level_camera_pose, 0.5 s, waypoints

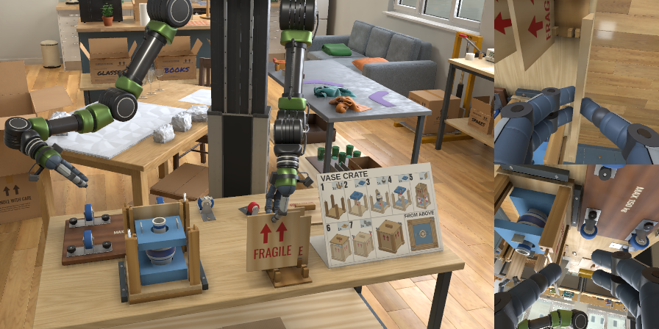R -485 675 1392, 71 70 11, -39 25 89, 30, tips 0 -24 145, 12 23 146, -12 23 146. L 87 701 1252, -23 97 2, 25 7 -97, 0, tips 0 10 145, 12 -7 147, -12 -7 146. Base. Camera 952, 1 40 92, 100 -2 0
R379669598571570511461525589030t500500500i500500500m500500500 L522675563477597502525507403000t500500500i500500500m500500500 B500500500

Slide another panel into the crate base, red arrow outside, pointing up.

R378669598571570511461525589030 L478654541474597501524508403000t500476487i500521489m500517491
